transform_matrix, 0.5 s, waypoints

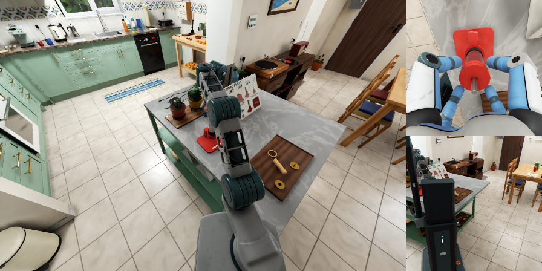R 650 172 242, 0 0 -100, -13 -99 0, 68, tips 0 -44 157, 44 0 158, 0 44 157, -43 0 157. Base. Camera 19 171 754, 67 7 -74, 10 -100 0
matrix: 0.992 -0.126 0.001 0.650 -0.126 -0.992 0.003 0.172 0.001 -0.003 -1.000 0.242; gripper: 0.068; thumb: 0.000 -0.044 0.157; index: 0.044 0.000 0.158; middle: 0.000 0.044 0.157; ring: -0.043 0.000 0.157
base: 0.000 0.000 0.000

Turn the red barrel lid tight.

matrix: 0.622 0.783 0.000 0.651 0.783 -0.622 0.003 0.171 0.002 -0.002 -1.000 0.241; gripper: 0.069; index: 0.044 0.000 0.157; middle: 0.000 0.043 0.157; ring: -0.044 0.000 0.157
